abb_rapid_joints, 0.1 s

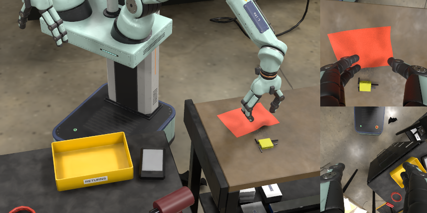R joints -40 39 5 71 -49 103 -75, 522 101 352, 0 0 -100, 0 100 0, 152, tips 0 -92 177, 15 90 178, -15 90 178. L joints 74 27 -8 85 -15 57 -133, 162 825 52, 0 0 -100, -80 61 0, 76, tips 0 50 176, 15 -49 178, -15 -49 178. Torso joints 479. Camera 1651 1277 1405, -64 -39 -66, -53 85 1
T_ROB_R: MoveAbsJ [-40.0,38.5,4.5,70.6,-49.4,103.1,-74.7], vmax, fine, tool0;
T_ROB_R: g_MoveTo 152.3;
T_ROB_R: Set_thumb [0.0,-91.8,176.7];
T_ROB_R: Set_index [15.2,90.1,178.2];
T_ROB_R: Set_middle [-15.2,90.1,178.2];
T_ROB_L: MoveAbsJ [73.8,26.9,-8.0,84.8,-14.9,57.0,-132.9], vmax, fine, tool0;
T_ROB_L: g_MoveTo 76.1;
T_ROB_L: Set_thumb [0.0,50.0,176.4];
T_ROB_L: Set_index [15.2,-48.6,178.1];
T_ROB_L: Set_middle [-15.2,-48.6,178.2];
Set_torso [478.9];

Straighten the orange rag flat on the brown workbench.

T_ROB_L: MoveAbsJ [72.7,29.5,-8.5,82.4,-14.6,57.0,-129.2], vmax, fine, tool0;
T_ROB_L: g_MoveTo 76.9;
T_ROB_L: Set_thumb [0.0,50.4,176.5];
T_ROB_L: Set_index [15.2,-49.1,178.1];
T_ROB_L: Set_middle [-15.2,-49.1,178.2];
